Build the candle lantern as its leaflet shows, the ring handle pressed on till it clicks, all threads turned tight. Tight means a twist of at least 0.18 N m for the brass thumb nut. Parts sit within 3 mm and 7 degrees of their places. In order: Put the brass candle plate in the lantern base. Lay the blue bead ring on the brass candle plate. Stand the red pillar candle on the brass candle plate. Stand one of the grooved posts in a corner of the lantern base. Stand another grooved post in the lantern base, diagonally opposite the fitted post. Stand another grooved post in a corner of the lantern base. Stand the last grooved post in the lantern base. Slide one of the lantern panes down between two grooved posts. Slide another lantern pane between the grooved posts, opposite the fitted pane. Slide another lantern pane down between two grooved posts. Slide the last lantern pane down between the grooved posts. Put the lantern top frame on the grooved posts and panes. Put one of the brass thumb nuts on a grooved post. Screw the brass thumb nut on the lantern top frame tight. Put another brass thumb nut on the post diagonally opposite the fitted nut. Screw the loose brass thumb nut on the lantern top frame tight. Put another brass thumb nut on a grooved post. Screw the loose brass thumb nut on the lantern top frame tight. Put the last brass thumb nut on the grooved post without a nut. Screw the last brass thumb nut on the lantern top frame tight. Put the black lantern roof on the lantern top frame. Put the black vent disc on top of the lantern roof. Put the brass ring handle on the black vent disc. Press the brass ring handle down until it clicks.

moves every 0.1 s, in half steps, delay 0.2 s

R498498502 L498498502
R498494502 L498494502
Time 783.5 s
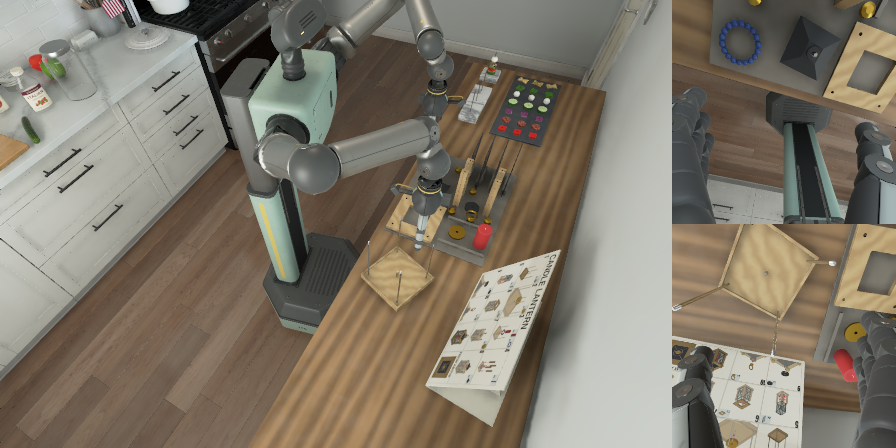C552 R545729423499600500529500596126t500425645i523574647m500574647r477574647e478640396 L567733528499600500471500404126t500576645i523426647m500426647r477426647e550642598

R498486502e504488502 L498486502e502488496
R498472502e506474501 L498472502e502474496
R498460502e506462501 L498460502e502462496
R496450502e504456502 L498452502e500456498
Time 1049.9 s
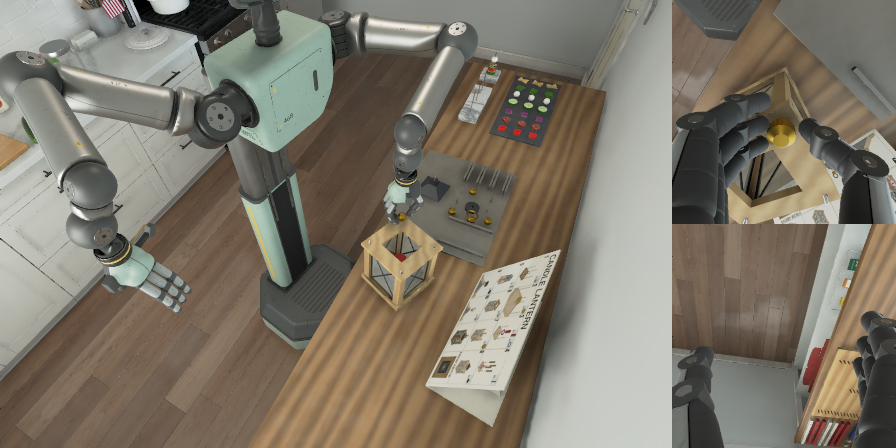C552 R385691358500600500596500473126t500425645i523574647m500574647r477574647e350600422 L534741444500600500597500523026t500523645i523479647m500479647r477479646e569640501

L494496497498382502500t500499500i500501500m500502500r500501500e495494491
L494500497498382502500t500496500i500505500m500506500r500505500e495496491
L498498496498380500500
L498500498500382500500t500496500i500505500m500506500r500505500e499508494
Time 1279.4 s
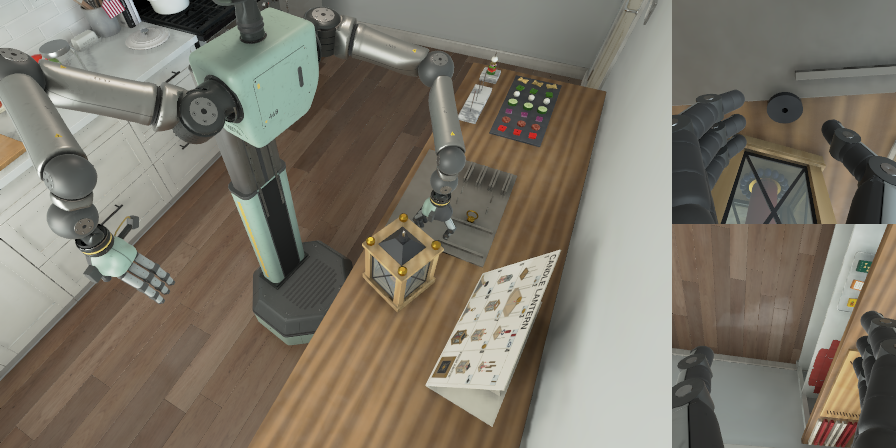C552 R374691364500600500596500473126t500425645i523574647m500574647r477574647e338601428 L563773450500600500580500440069t500544645i523458647m500458647r477457647e561667516

Lt500505501i500491501m500495501r500491501
Lt500515503i500474499m500485502r500474499
Lt500522502i500452490m500475501r500453490
Lt500524500i500452484m500474499r500458488
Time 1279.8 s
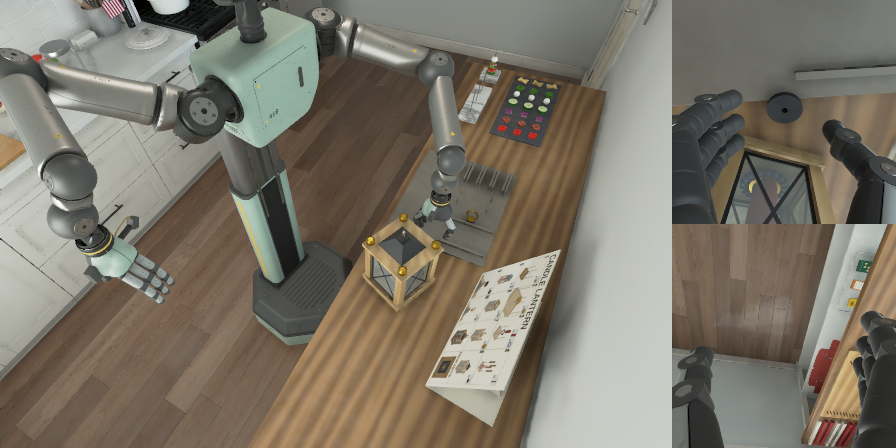C552 R374691364500600500596500473126t500425645i523574647m500574647r477574647e338601428 L563773450500600500580500439079t500549646i523448648m500452648r477448648e561667516

Li500470488r500468486
Lt500513497i500486491r500482488
Lt500507498i500492494m500497499r500489492
hold
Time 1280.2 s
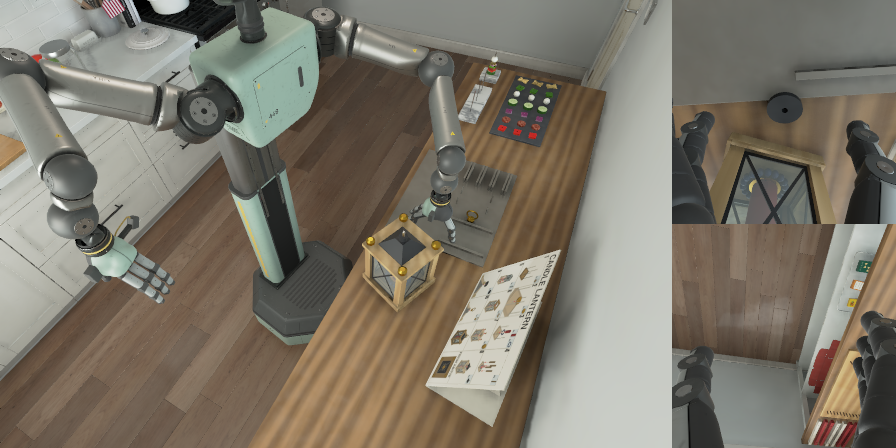C552 R374691364500600500596500473126t500425645i523574647m500574647r477574647e339601428 L563773450500600500580500439125t500570647i523404634m500428647r477405635e561667516

L498500502t500500499m500501499
L496508498500496502500t500495500m500505500
L493518493500494502500t500491500m500508500
L491520491500494500500t500490500m500510500
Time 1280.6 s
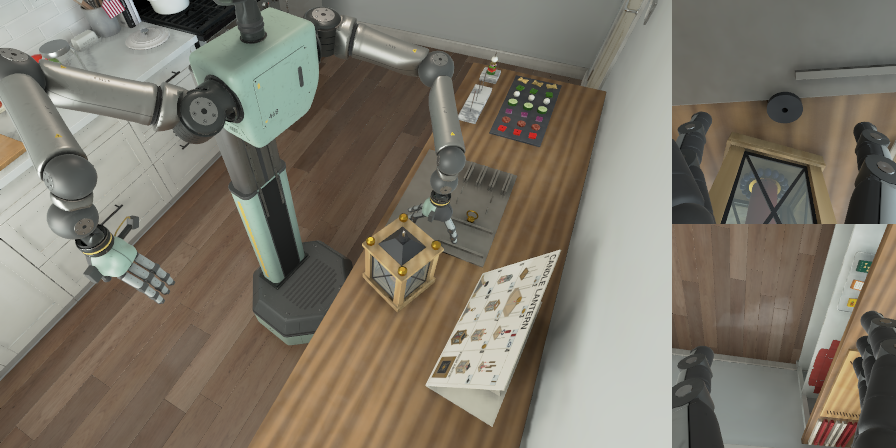C552 R374691364500600500596500473126t500425645i523574647m500574647r477574647e338601428 L562773450500600500580500440126t500574645i523398630m500427647r477397629e561667516

L493520491500492500500t500490500m500510500
L493522491500492500500t500492499m500511499
L493522493500494500500t500494499m500511499
L494522495500496500500t500494500m500511500
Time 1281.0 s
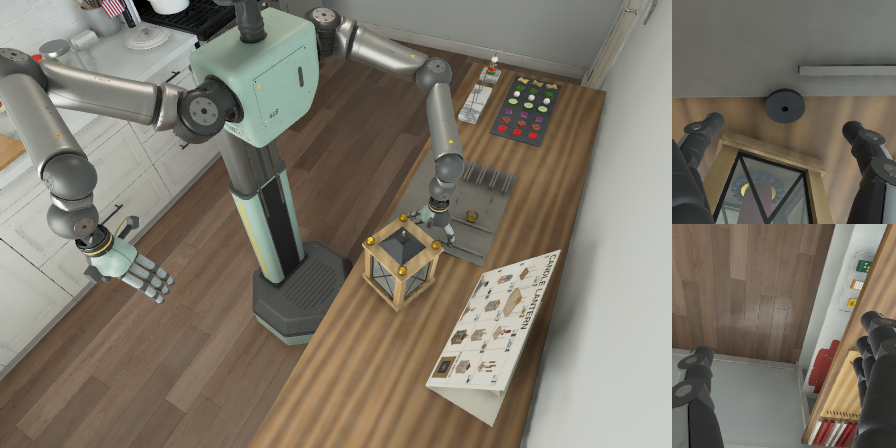C552 R374691364500600500596500473126t500425645i523574647m500574647r477574647e338601428 L561778447499600500583501445103t500562646i523398630m500441647r477397629e559671512

L496522498500496502500t500494500m500511500
L496520498t500493500m500511500
L498520500500498500500t500492500m500505500
L498520502t500491500m500505500
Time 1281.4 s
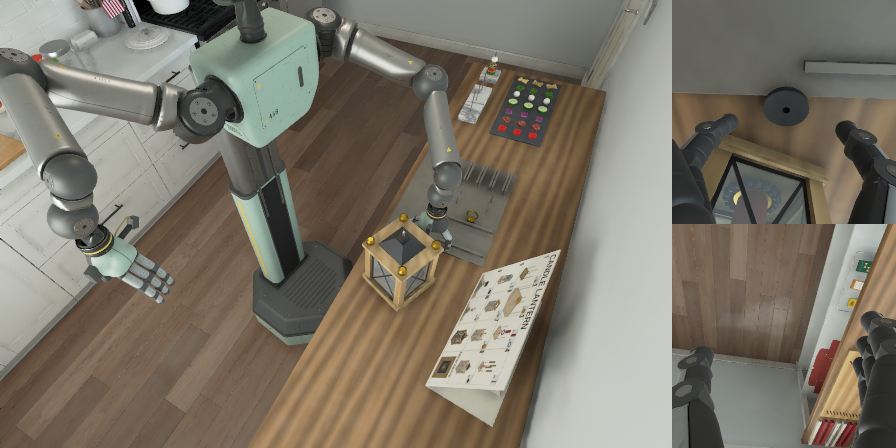C552 R374691364500600500596500473126t500425645i523574647m500574647r477574647e339601428 L560783446498600501585502447086t500556645i523398630m500453647r477397629e557674510

L500516502t500491499
L500508502t500491499m500503500
Lt500501500m500504500
Lt500497500i500502502m500513499r500502502
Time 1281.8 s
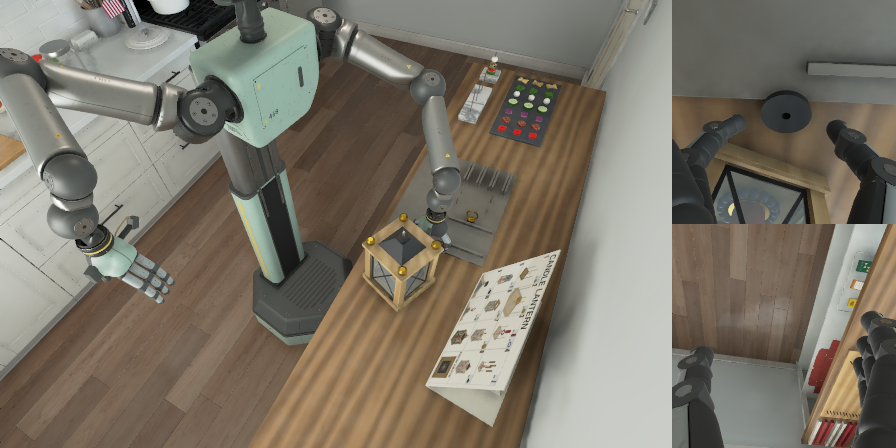C552 R374691364500600500596500473126t500425645i523574647m500574647r477574647e339601428 L560787446499600501585502448071t500547645i523398629m500458646r477397629e555676508

Lt500501500i500500499m500501500r500501500
L502500504t500496500
L502510504t500496500r500499499
L502520504i500496496r500496496
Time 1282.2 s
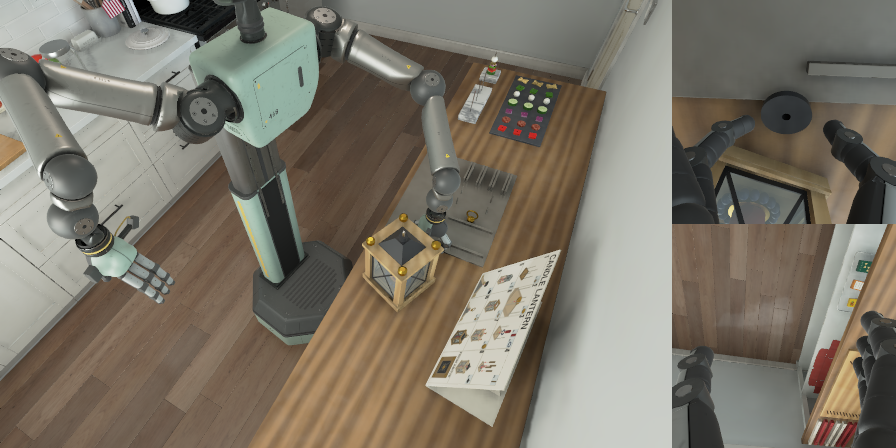C552 R374691364500600500596500473126t500425645i523574647m500574647r477574647e338601428 L560787446499600501585502448063t500546645i523399631m500465646r477399631e555676508

L500524502i500496496m500498500r500496496
L498520502i500496496r500496496
hold
hold
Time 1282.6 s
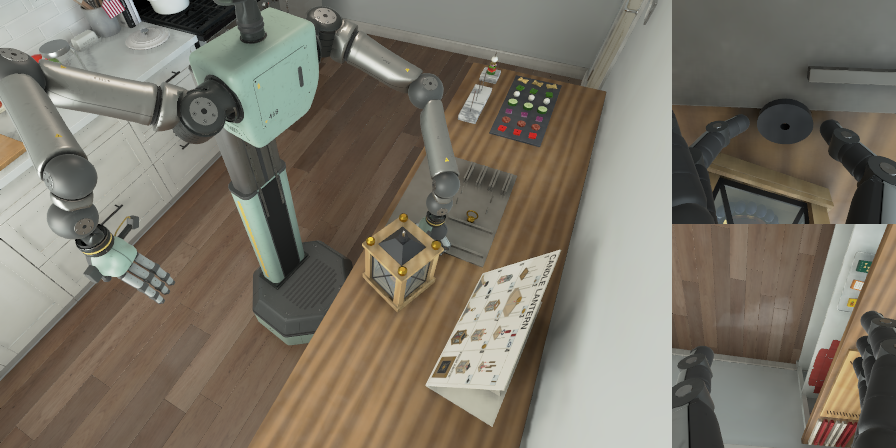C552 R374691364500600500596500473126t500425645i523574647m500574647r477574647e338601428 L560792446498600501585502448064t500542645i523401632m500460646r477401632e554679507

Lt500498500m500502500r500497497
Lt500495500i500496496m500505500
Lt500492500m500509500
Lt500489500m500510500
Lt500497500m500504500
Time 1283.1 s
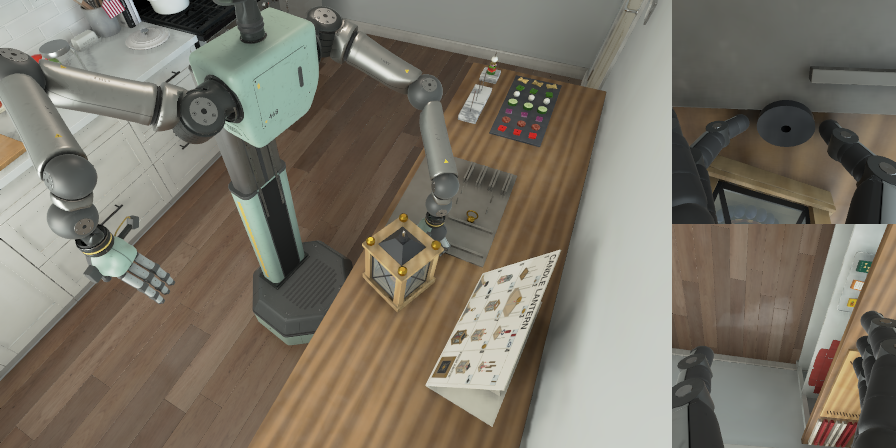C552 R374691364500600500596500473126t500425645i523574647m500574647r477574647e339601428 L560792446499600501585502448062t500541645i523402633m500462646r477401632e553679507

Lt500493499i500498498m500510498r500499499
Lt500489498i500501501m500517496r500502501
Lt500487497i500504503m500520495r500505504
Lt500485497i500505504m500520495r500505504
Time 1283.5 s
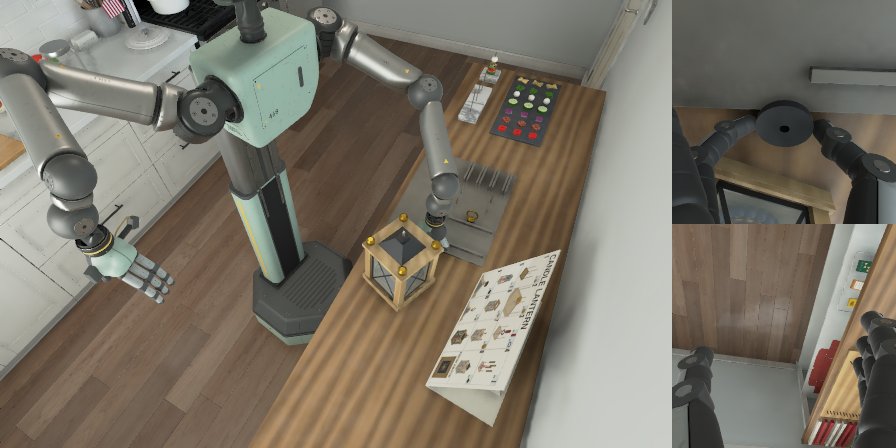C552 R374691364500600500596500473126t500425645i523574647m500574647r477574647e339601428 L560792446499600501585502448048t500535645i523403634m500469646r477402633e554679507

Li500506504r500504503
Li500506504m500520495
Lr500502501
Li500505503r500502501
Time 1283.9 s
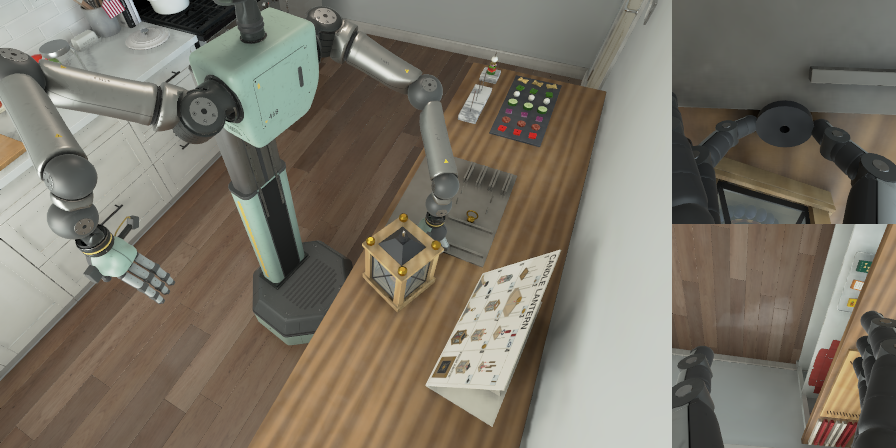C552 R374691364500600500596500473126t500425645i523574647m500574647r477574647e339601428 L560792446499600501585502448046t500533645i523410639m500469646r477409639e553679507

hold
Li500505503r500503502
Li500504502r500505503
L502492504
L502484504r500502501
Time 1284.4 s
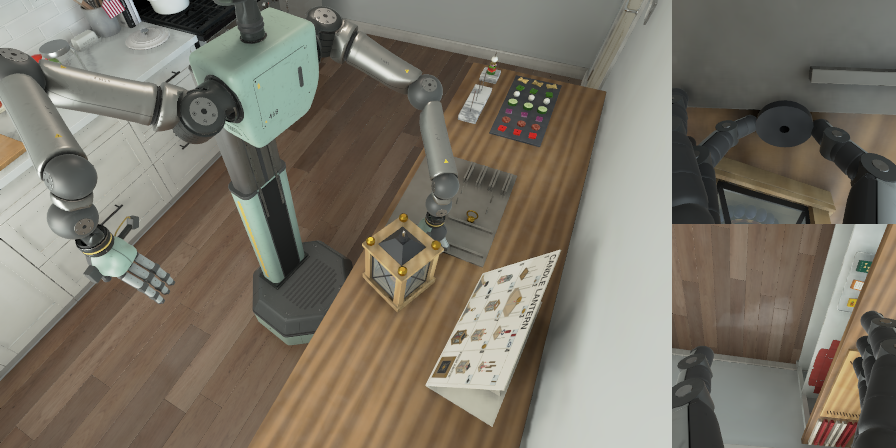C552 R374691364500600500596500473126t500425645i523574647m500574647r477574647e339601428 L560792446499600501585502448046t500533645i523414642m500469646r477411640e553679507

L502480504i500503501r500501501
L500482504
L500488504i500503501r500501500
Li500503501r500497498
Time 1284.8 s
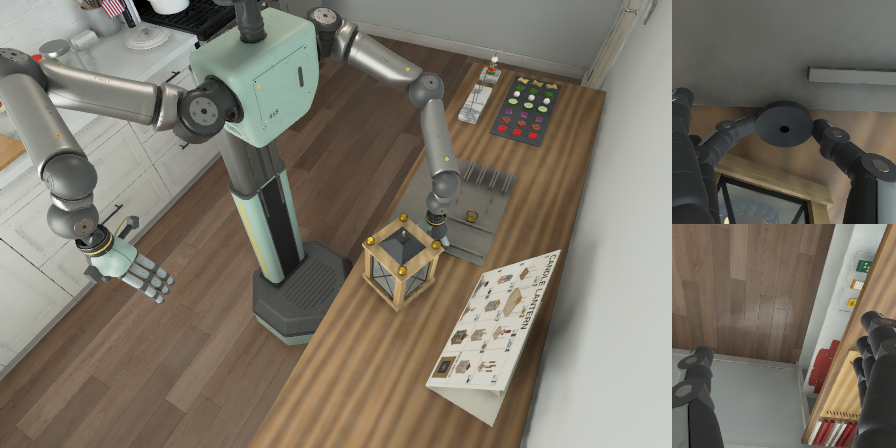C552 R374691364500600500596500473126t500425645i523574647m500574647r477574647e339601428 L560790446499600501585502448046t500533645i523418643m500469646r477415642e555678508

hold
Lr500501500
L500496504r500501501
L500482504
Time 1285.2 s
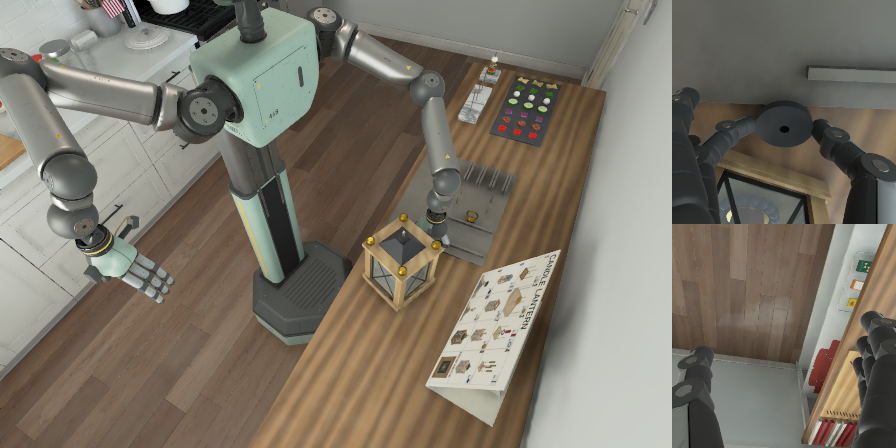C552 R374691364500600500596500473126t500425645i523574647m500574647r477574647e339601428 L560788446499600501585502448046t500533645i523422645m500469646r477413641e555677508

L500462504r500502501
L500444504r500498499
L500432502
L500426502r500498499
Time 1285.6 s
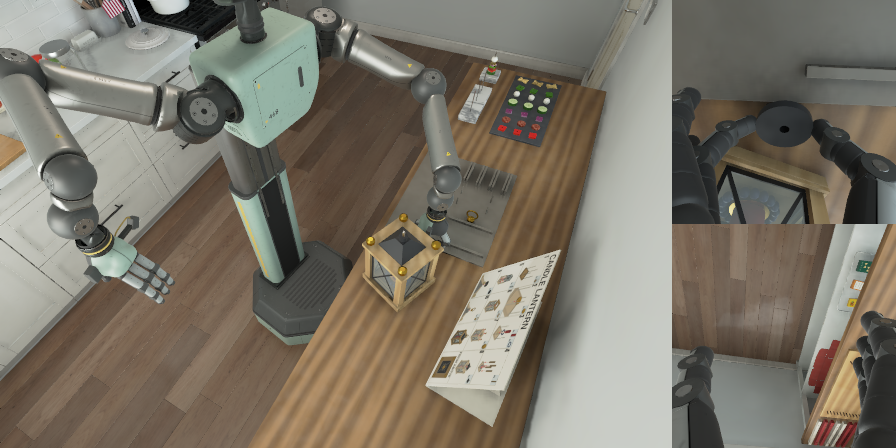C552 R374691364500600500596500473126t500425645i523574647m500574647r477574647e338601428 L560785446499600501585502448046t500533645i523422645m500469646r477415642e556675509

L498428504r500498499
L500428504e512458505
L500426504e511450507
L500428502e508444499
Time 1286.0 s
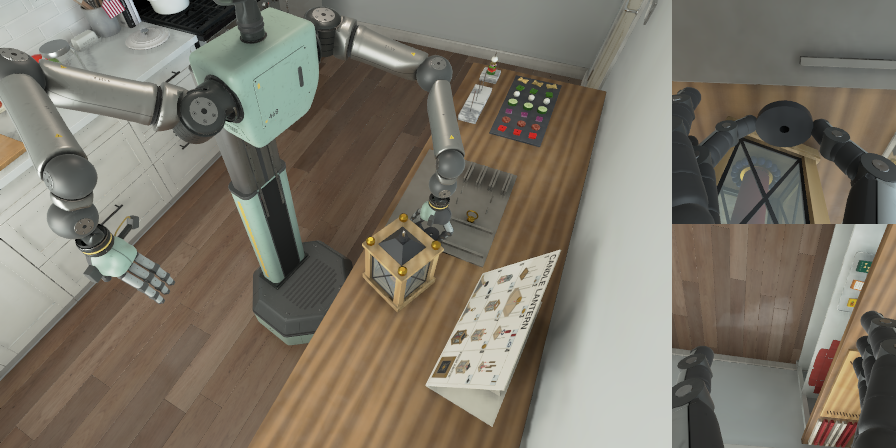C552 R374691364500600500596500473126t500425645i523574647m500574647r477574647e338601428 L560770446499600501585501448046t500533645i523422645m500469646r477413641e560667513

L500428504e506436497
L498426502e502426496
L496428502e502424498
L492424495498500502500e493420491
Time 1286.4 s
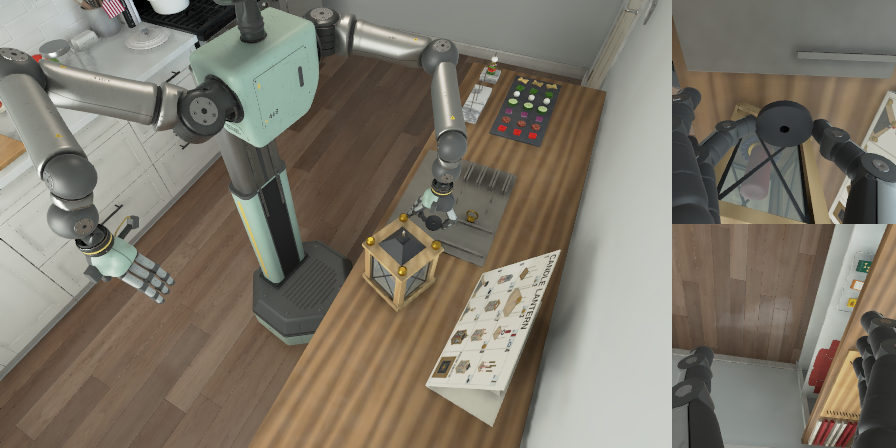C552 R374691364500600500596500473126t500425645i523574647m500574647r477574647e338601428 L560754446499600501585501448046t500533645i523422645m500469646r477412641e562655514

L485426488e492434495
L474428479496500502500e491456491
L463432468494500503500e487456487
L452440459491500505500e482454478
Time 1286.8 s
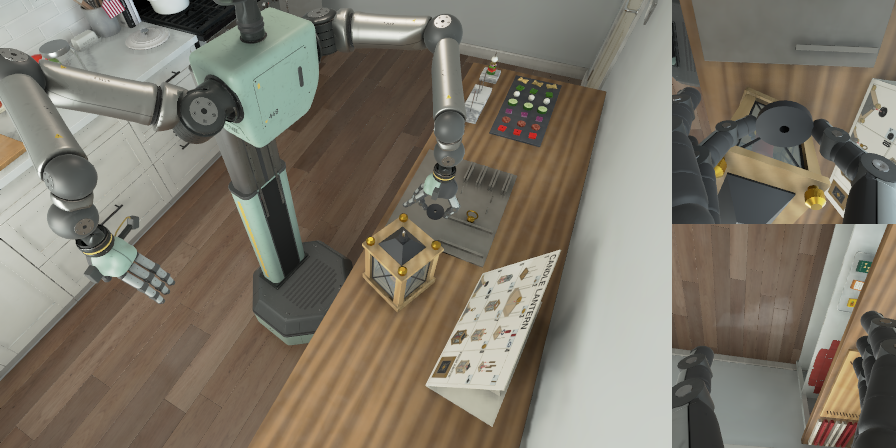C552 R374691364500600500596500473126t500425645i523574647m500574647r477574647e338601428 L558737444498600499585501448046t500533645i523422645m500469646r477412641e561637513

L443450452491500505500e481468472
L436460443489500507500e483486470
L432468441487500507500
L438476443487500507500
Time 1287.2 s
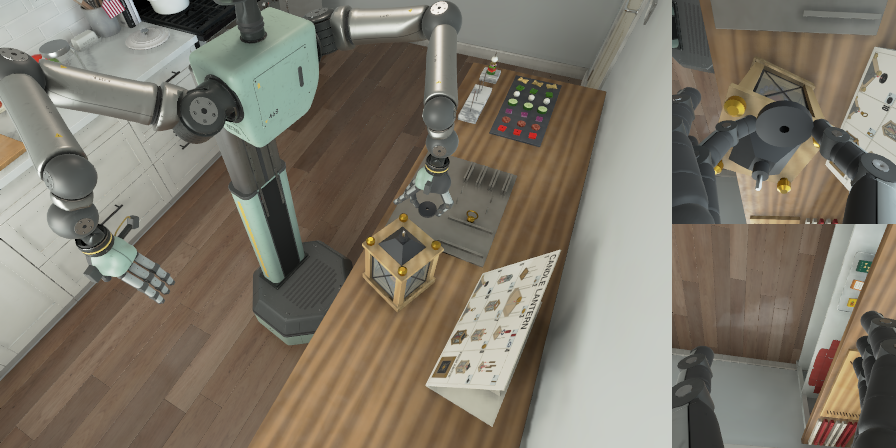C552 R374691364500600500596500473126t500425645i523574647m500574647r477574647e338601428 L547725434495600493585501448046t500533645i523422645m500469646r477412641e558630508

L441484450489500507500
L458490463491500505500
L474492477
L487494491
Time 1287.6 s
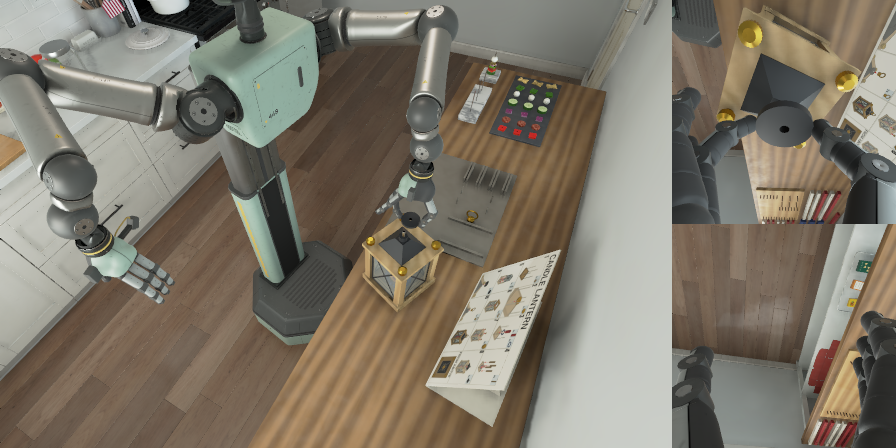C552 R374691364500600500596500473126t500425645i523574647m500574647r477574647e338601428 L535721422491599486585501448046t500533645i523422645m500469646r477412641e555630503

L494496499
L500498504498500500500
hold
hold
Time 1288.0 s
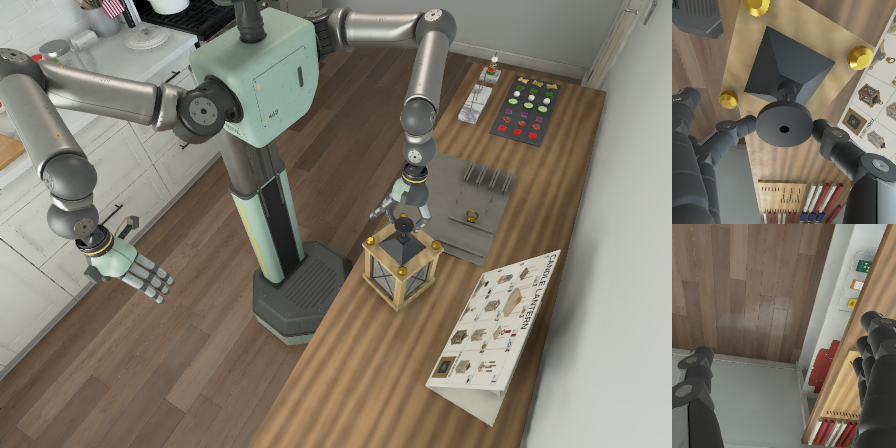C552 R374691364500600500596500473126t500425645i523574647m500574647r477574647e338601428 L531720419490598484585500448046t500533645i523422645m500469646r477412641e554631501

L502508504
L504518504
L504522504
L502522504
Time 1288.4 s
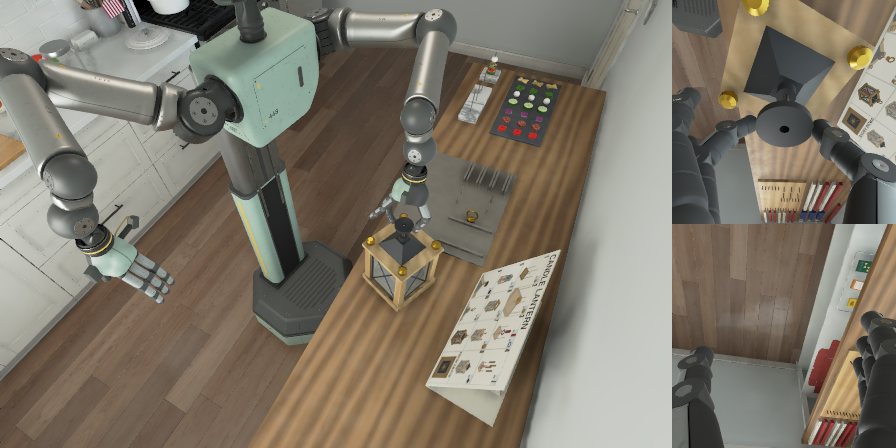C552 R374691364500600500596500473126t500425645i523574647m500574647r477574647e338601428 L531721419490598483585500448046t500533645i523422645m500469646r477412641e554631501

L502516504
L500510504
L500508504
L500510504
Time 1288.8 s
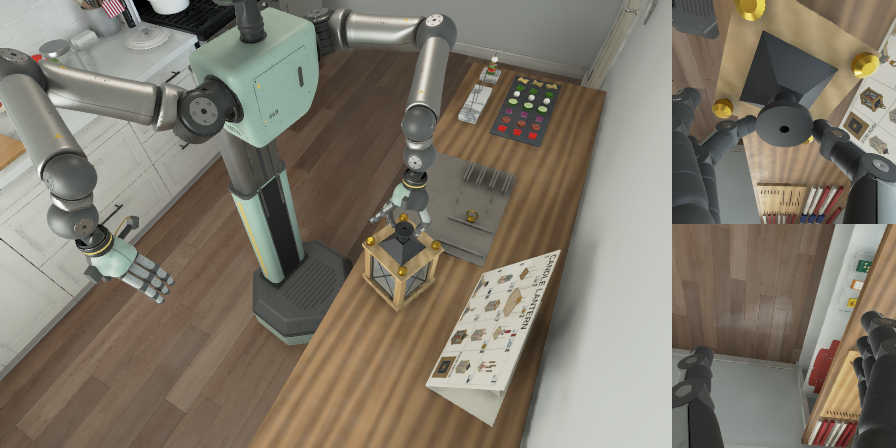C552 R374691364500600500596500473126t500425645i523574647m500574647r477574647e338601428 L532725419490598483585500448046t500533645i523422645m500469646r477412641e555634501

hold
L500502504
hold
hold
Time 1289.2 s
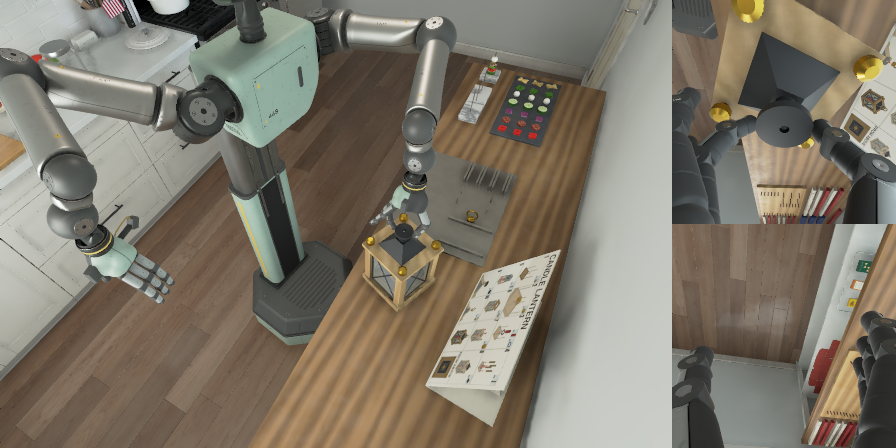C552 R374691364500600500596500473126t500425645i523574647m500574647r477574647e338601428 L532727419490598483585500448046t500533645i523422645m500469646r477412641e555635501

L500506504
L500512504
L500514504
L500510504
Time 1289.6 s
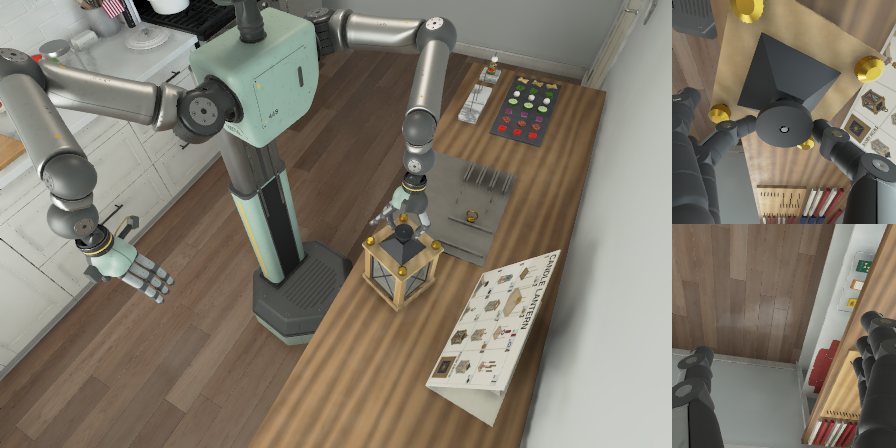C552 R374691364500600500596500473126t500425645i523574647m500574647r477574647e338601428 L532729419490598483585500448046t500533645i523422645m500469646r477412641e555636501

hold
hold
L500498504
hold
